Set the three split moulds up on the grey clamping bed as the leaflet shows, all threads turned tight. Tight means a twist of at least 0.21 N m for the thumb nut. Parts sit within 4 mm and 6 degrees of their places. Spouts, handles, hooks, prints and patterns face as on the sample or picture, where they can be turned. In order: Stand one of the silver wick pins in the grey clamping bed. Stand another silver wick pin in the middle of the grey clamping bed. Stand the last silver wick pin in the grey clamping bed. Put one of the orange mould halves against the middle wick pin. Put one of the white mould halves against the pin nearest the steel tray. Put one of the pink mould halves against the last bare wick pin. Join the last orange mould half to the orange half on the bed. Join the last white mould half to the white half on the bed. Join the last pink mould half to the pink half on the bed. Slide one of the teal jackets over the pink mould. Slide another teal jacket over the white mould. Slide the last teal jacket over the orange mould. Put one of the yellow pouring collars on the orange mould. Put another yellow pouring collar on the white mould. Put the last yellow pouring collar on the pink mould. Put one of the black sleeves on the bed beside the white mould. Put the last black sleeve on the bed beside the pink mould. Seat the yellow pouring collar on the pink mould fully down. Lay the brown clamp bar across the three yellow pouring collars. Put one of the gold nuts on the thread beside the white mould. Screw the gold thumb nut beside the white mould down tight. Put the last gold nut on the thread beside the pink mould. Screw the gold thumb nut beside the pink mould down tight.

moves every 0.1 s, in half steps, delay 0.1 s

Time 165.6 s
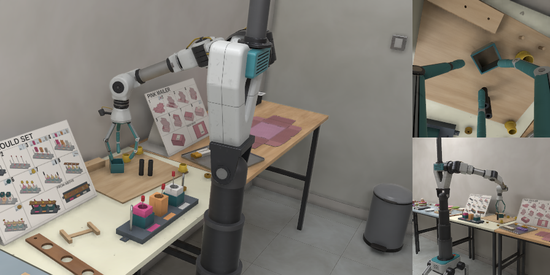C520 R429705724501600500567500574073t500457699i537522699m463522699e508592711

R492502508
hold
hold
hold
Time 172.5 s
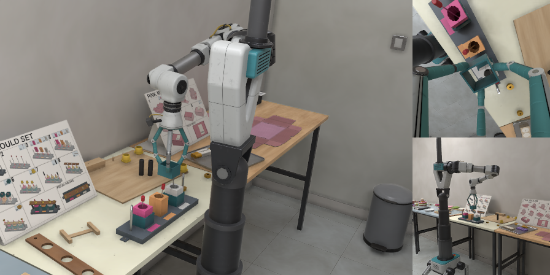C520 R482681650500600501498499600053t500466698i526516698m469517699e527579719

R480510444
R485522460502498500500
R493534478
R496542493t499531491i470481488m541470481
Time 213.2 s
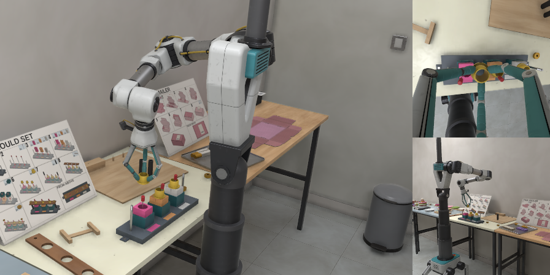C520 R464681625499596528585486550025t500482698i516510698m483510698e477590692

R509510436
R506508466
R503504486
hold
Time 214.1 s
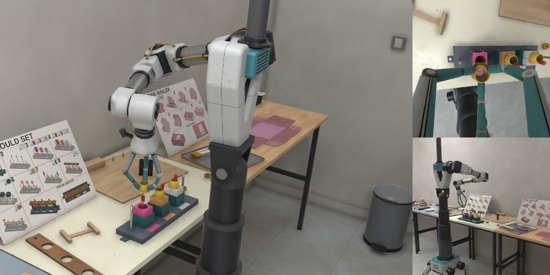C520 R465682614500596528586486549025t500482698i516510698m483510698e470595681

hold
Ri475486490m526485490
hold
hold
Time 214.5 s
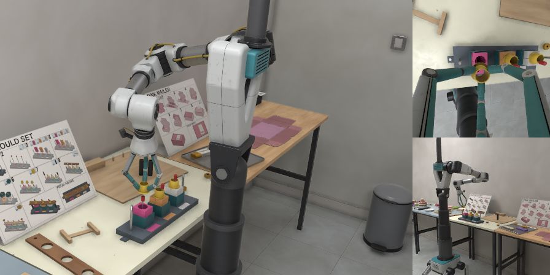C520 R465683614500596528586486549025t500482698i516510698m483510698e470595681

R501512502493500503500
R501528506487500503500
R501542513487500503500
R500546516
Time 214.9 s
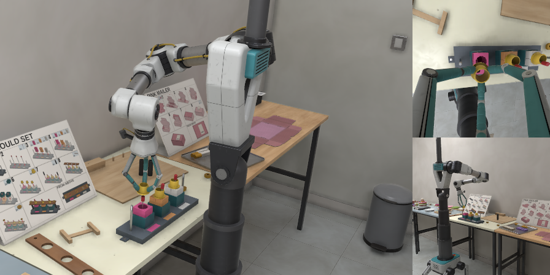C520 R465685615499597525586489549025t500482698i516510698m483510699e472596683

R499548520
R499548522
R499544520
R500540516
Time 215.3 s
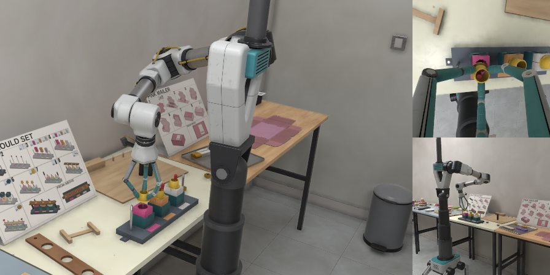C520 R465693618498598521586491550025t500482698i516510698m483510699e477599687

R500534508
R500528502
R500518498
hold
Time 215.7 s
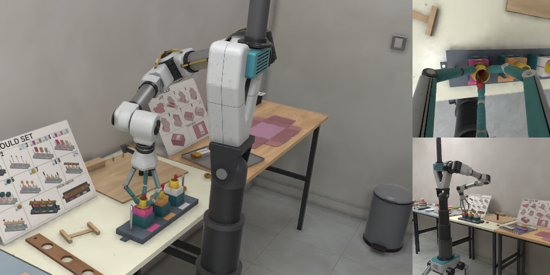C520 R465700621498598521586491550025t500482698i516510698m483510699e479602688

hold
hold
R500500498t500509498i487493496m513492496
R500496498t500499500i500500501m500500501
R500484498i501500500m499500500
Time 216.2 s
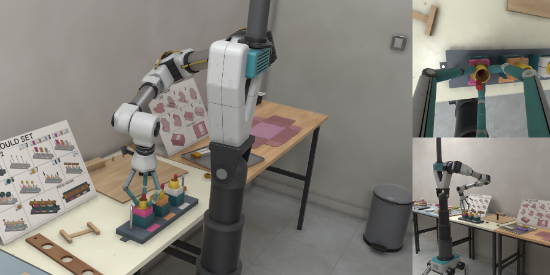C520 R465701621498598521586491550026t500482698i517510699m483510699e479602688

R500470500t500499500i501501500m499501500
R501456506t500499499i501501499m499501499e502468519
R500450518500502500500t500498500i502501500m498501500
R496456551498504501500t500494500i504502500m496502500
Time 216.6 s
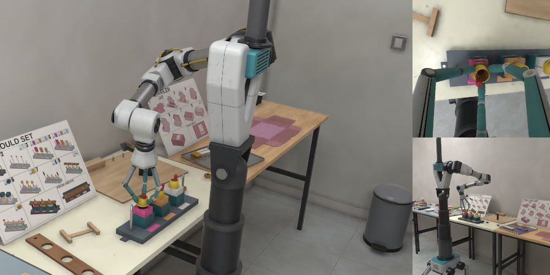C520 R464697621498598521586491550031t500479699i519512699m481512699e479600689

R491466584496506501500t500494501m496502500
R488482614494508501500i503501500m497501500
R486496630494508501500
R486506638492510500500i501500500
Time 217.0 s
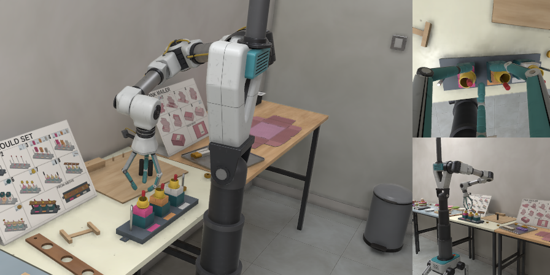C520 R463691633498598519588493547040t500473699i523514699m477514699e488592700

R486510640491512502500e623462570
R484512640489512502500e620464559
R484514638491512502500m499500500
R482514638489512502500
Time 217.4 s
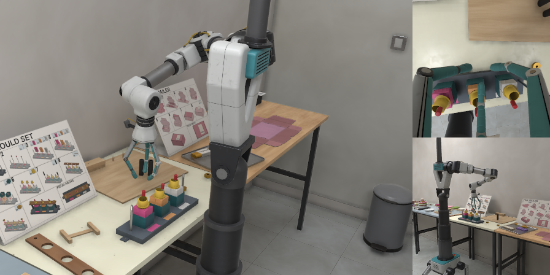C520 R460693657499599514591495542041t500473699i523513699m477513699e509586713

R484514638491512502500
R484514640490512500500
R486514638492512500500
R484514638492512500500
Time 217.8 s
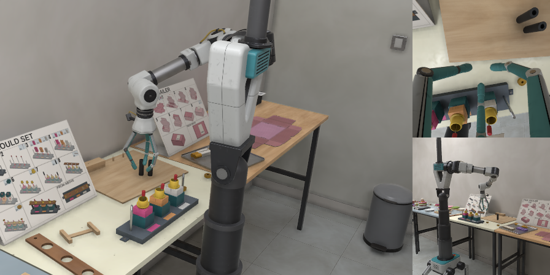C520 R457695681499600508594498535041t500473699i523513699m476513699e524583718

R484512638491512502500
R485512634494510501500e520500503
R488512624494508501500
R488508598
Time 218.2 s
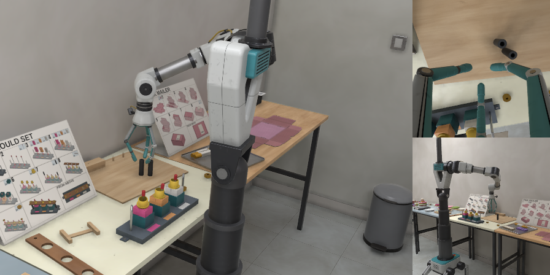C520 R454698705500600502596499529041t500473699i523513699m476513699e531583719

R492506570498504501500
R496502536
hold
hold
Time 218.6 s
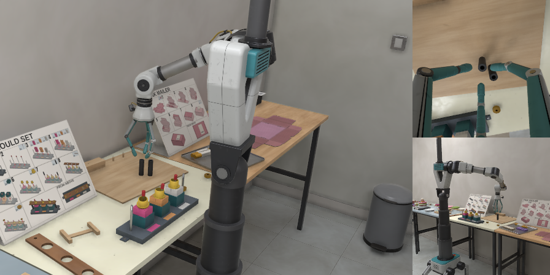C520 R452700720500600499596500526041t500473699i523513699m476513699e531584719

hold
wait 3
R501496496
hold
hold
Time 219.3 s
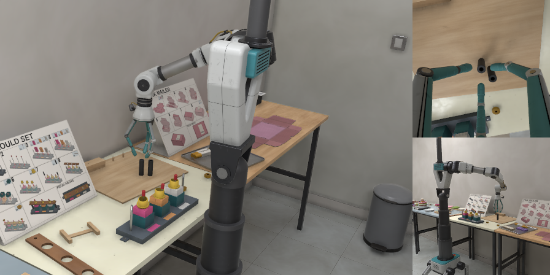C520 R452700720500600500597500526041t500473699i523513699m476513699e531584719

R503508497t500504500i497498500m504498500
R503522497t500504499i494497499m506497499
R503534497502500499500t500501500i499500500m501500500
R500536498t500502500i498499500m502499500
R499530498t500509498i489494497m511494497
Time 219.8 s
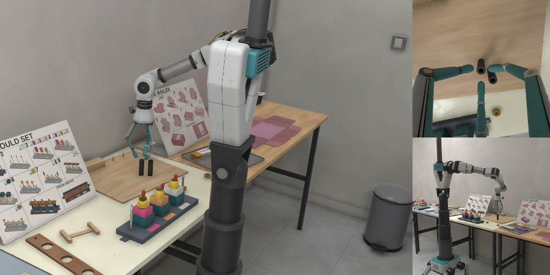C520 R453703720500600500597500526033t500476698i519511699m480511698e530585719

R500524498t500501500i499499500m502499500
R503514497t500498501i503501501m498501501
hold
hold
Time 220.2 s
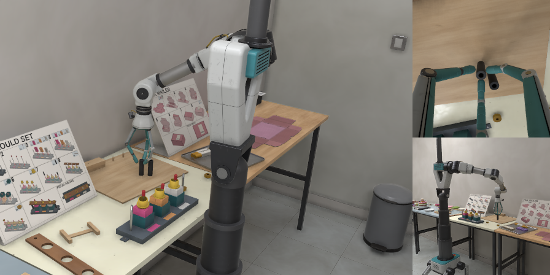C520 R452708720501600501597499526028t500478699i517510698m483510698e528588718

hold
Rt500502500i498499500m502499500
R501498496t500508500i493496500m507496500
Rt500501500i498499500m502499500
Rt500507498i491495497m508495497
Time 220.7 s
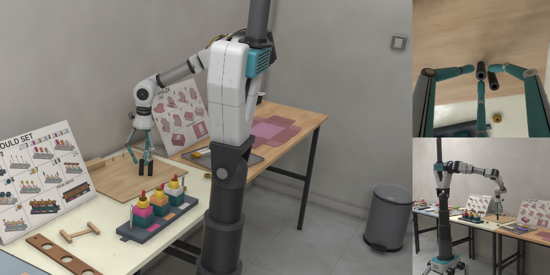C520 R452709720500600501597499526028t500480699i518510699m483510699e528588718

Rt500503500i498499500m502499500
Ri497499501m503498501
Rt500499501i500500501m500500501
R500494498t500505497i491494496m509495496
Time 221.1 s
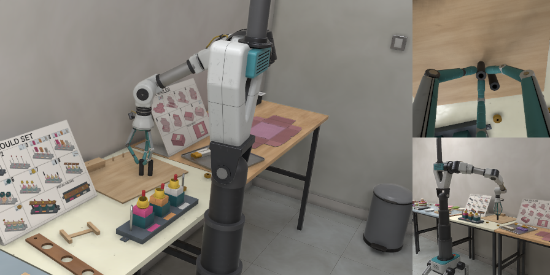C520 R452709720500600501597499526019t500484699i514508699m487508699e528588718

R500478498t500512495i484490493m516491493
R500458498t500514494i482490492m517490492
R503432497t500513496
R506418491
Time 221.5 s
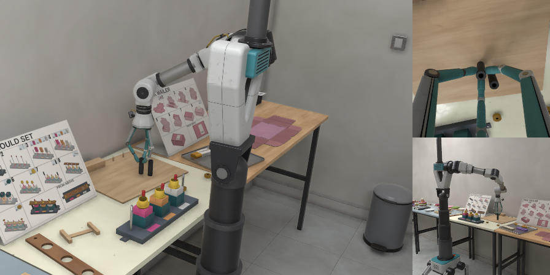C520 R452706720500600501597500526015t500486698i512507698m489506698e529587718

R519414482
R533420465t500512496
R555430441
R571438422
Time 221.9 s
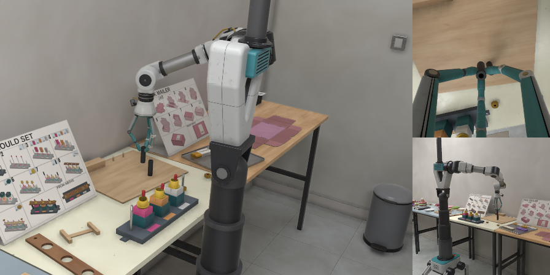C520 R455693718500600501597500526014t500486698i512507698m489506698e535581720

R582450410498500500500
R588460405e580478500
R591468402e577482497
R591472400e569482495
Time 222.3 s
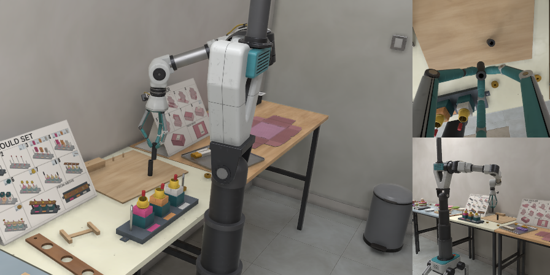C520 R468684704500600501597500526014t500486698i512507698m489506698e548577721

R591476400
R591478402
R587482407498500500500
R579488416
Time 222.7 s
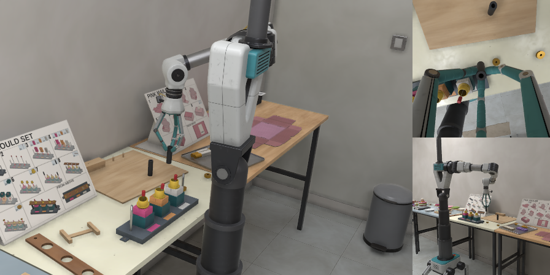C520 R483680688499600501597500526014t500486698i512507698m489506698e559574720

R560498436
R539506456
R520508476
hold
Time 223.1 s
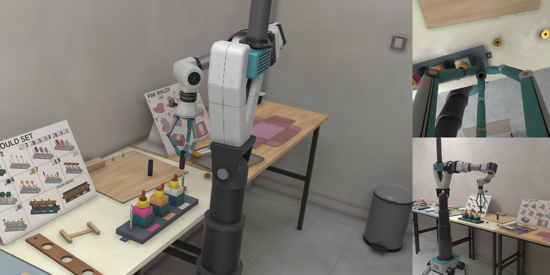C520 R495679676499600500597501526014t500486698i512507698m489506698e565574719

hold
R501498496
hold
hold
hold
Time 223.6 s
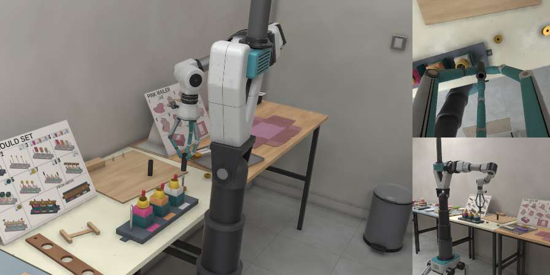C520 R496680675500600500597500526014t500486698i512507698m489506698e565574719

R501506496504500499500
R501514496506500499500
R501520496
R501518496
R503516497
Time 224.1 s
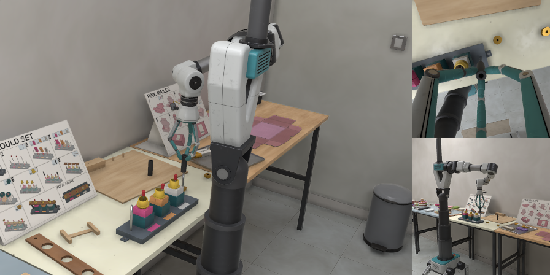C520 R496682675500600502597500526014t500486698i512507698m489506698e563575719

R503512497
R500508498t500511496i483489492
hold
hold
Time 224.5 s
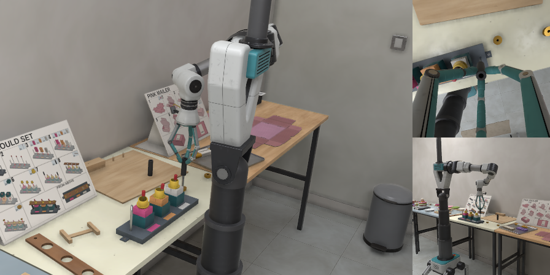C520 R496685675500600502597499526014t500486698i512507698m489506698e562576719

hold
R501518496
R501538496
R501562496
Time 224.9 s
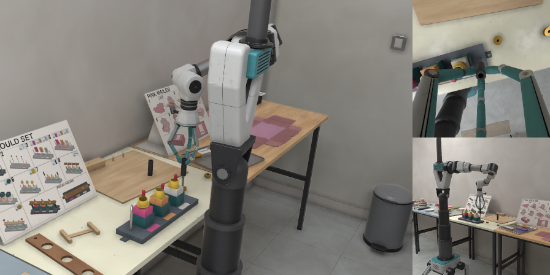C520 R496685675500600502597500526014t500485698i512506698m489506698e562576719

R500574498
R501578496e463522502
R500576498
R500560498502500500500
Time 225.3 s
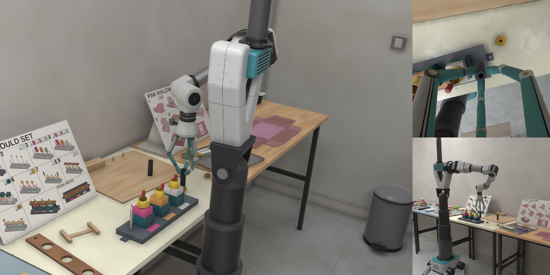C520 R496698675500600502597499526014t500485698i512506698m489506698e556580720

R500544498
hold
R501508496
hold
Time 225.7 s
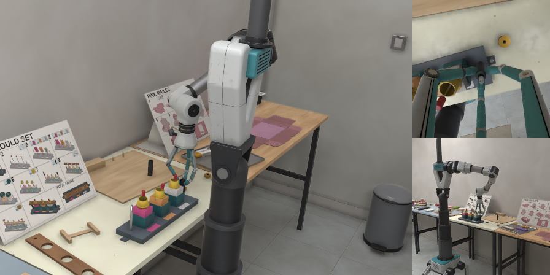C520 R496707675500600503597499526014t500485698i512507698m489506698e551583720

hold
R500498498t500509498i487492495m512494496
R500496498t500503500i496497499m504498499
R500486498t500499500i501500500m499500500
R500474498t500499500i501501500m499500500
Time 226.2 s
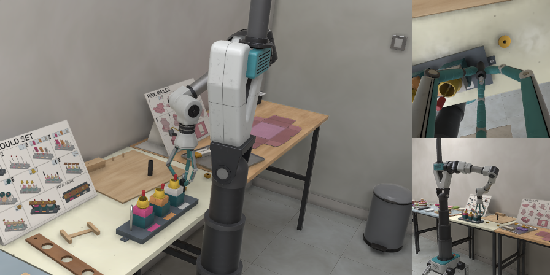C520 R496706675500600503597499526016t500485698i513507698m489507698e551583720

R500458498t500498499i501501499m499501499
R500448498t500498500i502501500m499501500
R498438501500498500500t500497500i503501500m498501500
R489434510t500499500m498501500
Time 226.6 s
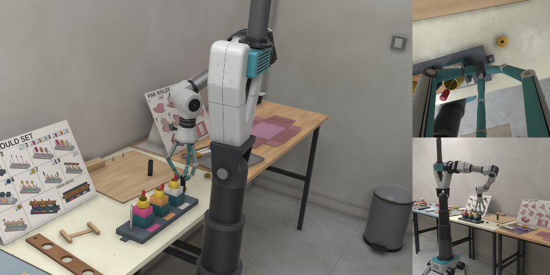C520 R496700675500600503597499526020t500482698i514508698m486508698e554581720

R477440530500496500500t500497501i503502501m495502501
R462456551500492500500t500497501i503502501m495503501
R444478575498488500500t500496501i503502501
R429496592498484500500
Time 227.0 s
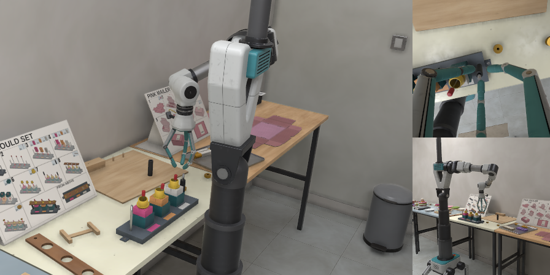C520 R491691681500600503596499529029t500479699i518510699m481510699e558577720

R421512601498482500500i502501500
R421522603500480500500e455502506
R421528603500480502500
R423530603500480502500
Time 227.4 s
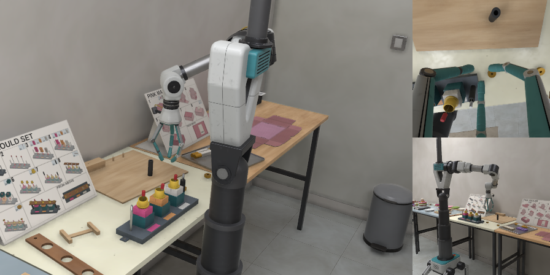C520 R478693699501600501592499539033t500477699i520511699m481511699e553578721

R428528598500482502500
R434526589500484502500
R447520570
R462514549501494502500
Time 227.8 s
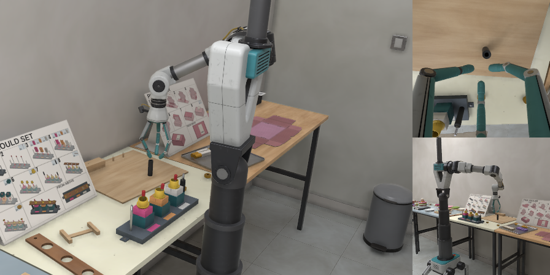C520 R465698716500600500587500549033t500477699i520511699m481511699e543580721

R480506526
R494502509502498500500
R498498500
hold
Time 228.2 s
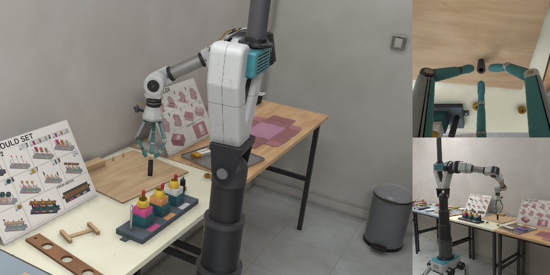C520 R461700721500600500586500551033t500477699i520511699m481511699e539582720

hold
R503510497
R503522495
R505534495
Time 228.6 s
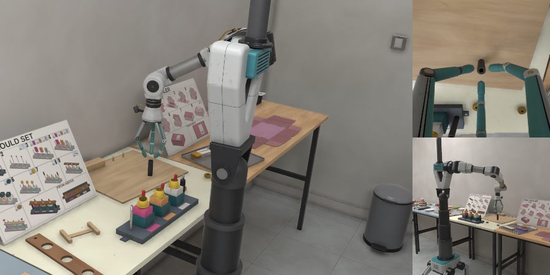C520 R461701721500600501586500551033t500477699i520511699m481511699e538582720

R503536497
R502532499
R502524499
R501512496
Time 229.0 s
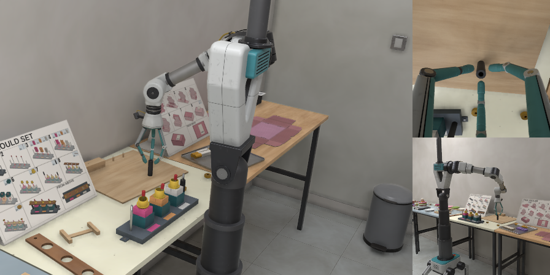C520 R461707721500600501586500551033t500477699i520511699m481511699e536584720

R501504496
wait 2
Rt500501500i498499500m501499500
R500498498t500507500i493496500m506497500
Rt500500501i499500500m501500500
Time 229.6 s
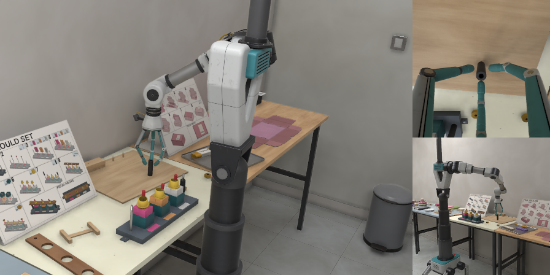C520 R461709721500600501586500551033t500477699i520511699m481511699e535585720

Rt500505499i494497498m507496498
R501498496t500501500i499500500m501499500
Rt500505500i497498501m503498501
Rm501499502
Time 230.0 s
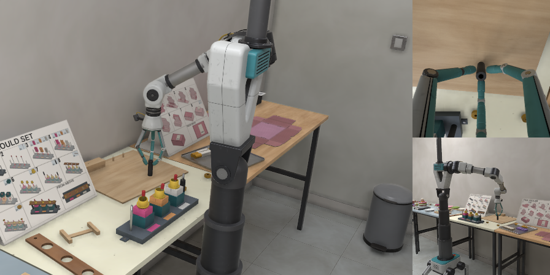C520 R461709721500600501586500551020t500483699i514508698m486508698e535585720

R503494497t500504501i497498501m503498501
R503480497t500503499i495497498m505497498
R502462490t500509497i488493495m512493495
R499446471t500515494i481489491m519489491
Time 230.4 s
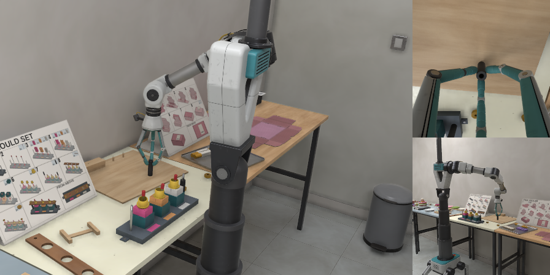C520 R461708721500600501586500551017t500485700i514508700m487507700e536585720

R499438442500498500500t500515494i481489492
R498436413500496500500t500515494i481489492m519490492e507474504
R497440390500494500500i481488492
R494446377500492500500t500514495m519489492
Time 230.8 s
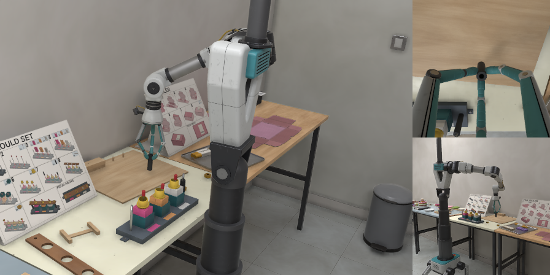C520 R461699713499600501586500551014t500487698i512508699m489507699e539581720

R495454370498492500500
R495458370499492498500
R496460368499492498500
R496462368500490498500e450498495
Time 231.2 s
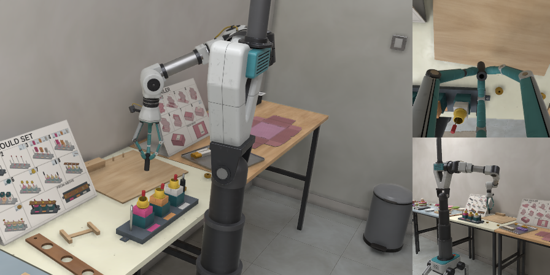C520 R460691692499600501583501555014t500487698i512508699m489507699e535579720

R496462368500490500500e444494493
R496462368500490500500
R495462370500490500500
R498462368498490500500
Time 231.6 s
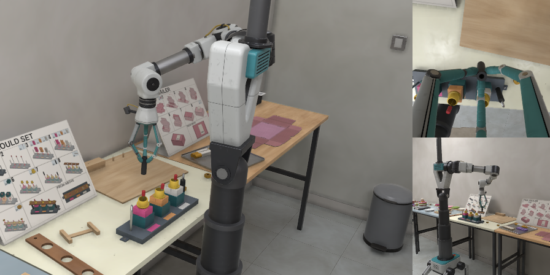C520 R459685670499600501580500560014t500487698i512508699m489507699e525579719

R496462368498490500500
R496462368498490500500
R495462370500490500500e402500461
R495464370500490500500e398498454
